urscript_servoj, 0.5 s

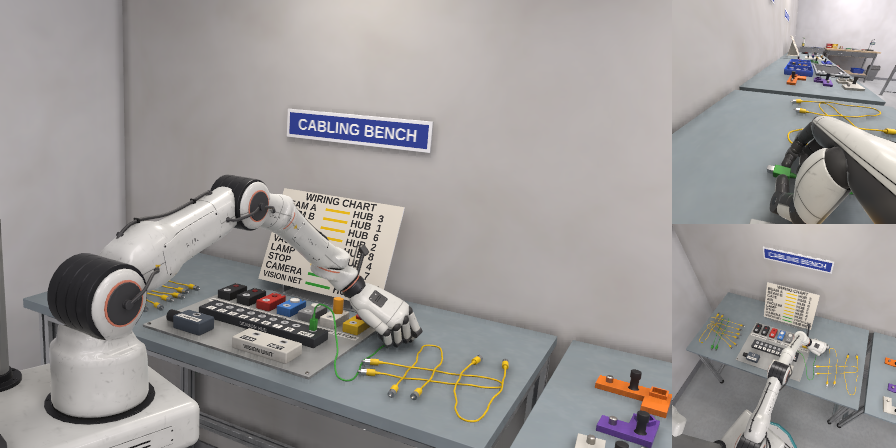R joints -16 67 58 -75 55 132, 905 86 -2, 50 9 -86, 17 -99 -1, 1, tips 25 49 154, 26 82 156, 9 62 95, -13 57 85, -30 57 77. Torso joints 573. Base. Camera -343 -965 671, 67 71 -22, 73 -68 6
servoj([-0.2756, 1.1666, 1.0112, -1.3011, 0.9676, 2.2972])
rq_move(253)
set_thumb([0.025, 0.049, 0.154])
set_index([0.026, 0.082, 0.156])
set_middle([0.009, 0.062, 0.095])
set_ring([-0.013, 0.057, 0.085])
set_little([-0.030, 0.057, 0.077])
set_torso([0.573])
set_base([0.000, 0.000, 0.0000])

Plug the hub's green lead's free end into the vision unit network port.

servoj([-0.2790, 1.1007, 1.0507, -1.2909, 0.9887, 2.2384])
rq_move(255)
set_thumb([0.026, 0.065, 0.148])
set_index([0.028, 0.067, 0.149])
set_middle([0.009, 0.063, 0.090])
set_ring([-0.015, 0.059, 0.080])
set_little([-0.030, 0.059, 0.072])
